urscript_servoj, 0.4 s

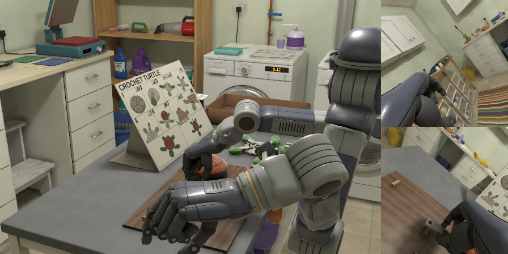R joints 95 -60 -115 62 -64 -54 19, 471 242 56, 8 3 -100, 96 28 9, 3, tips 15 34 124, 16 60 125, 7 44 67, -10 40 59, -21 40 54. L joints 93 35 9 102 47 -90 -38, 179 679 225, 36 34 -87, -64 -59 -50, 27, tips 15 -18 124, 15 -76 125, 7 -44 74, -10 -40 66, -21 -39 60. Torso joints 553. Base. Camera -176 1064 597, 59 -73 -35, -78 -63 0
servoj([1.6642, -1.0456, -2.0065, 1.0763, -1.1203, -0.9490, 0.3275]) # right
rq_move(248) # right
set_thumb([0.015, 0.034, 0.124]) # right
set_index([0.016, 0.060, 0.125]) # right
set_middle([0.007, 0.044, 0.067]) # right
set_ring([-0.010, 0.040, 0.059]) # right
set_little([-0.021, 0.040, 0.054]) # right
servoj([1.6159, 0.6181, 0.1636, 1.7807, 0.8218, -1.5721, -0.6595]) # left
rq_move(184) # left
set_thumb([0.015, -0.018, 0.124]) # left
set_index([0.015, -0.076, 0.125]) # left
set_middle([0.007, -0.044, 0.074]) # left
set_ring([-0.010, -0.040, 0.066]) # left
set_little([-0.021, -0.039, 0.060]) # left
set_torso([0.553])
set_base([0.000, 0.000, 0.0000])

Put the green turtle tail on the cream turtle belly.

servoj([1.6210, -1.0160, -1.9852, 1.1764, -1.0821, -0.9525, 0.2695]) # right
rq_move(255) # right
set_thumb([0.016, 0.049, 0.120]) # right
set_index([0.018, 0.047, 0.121]) # right
set_middle([0.007, 0.045, 0.063]) # right
set_ring([-0.010, 0.041, 0.057]) # right
set_little([-0.021, 0.041, 0.051]) # right
servoj([1.6164, 0.6181, 0.1640, 1.7817, 0.8224, -1.5731, -0.6594]) # left
rq_move(183) # left
set_index([0.015, -0.075, 0.125]) # left
set_little([-0.022, -0.040, 0.059]) # left
set_base([0.000, 0.000, -0.0001])
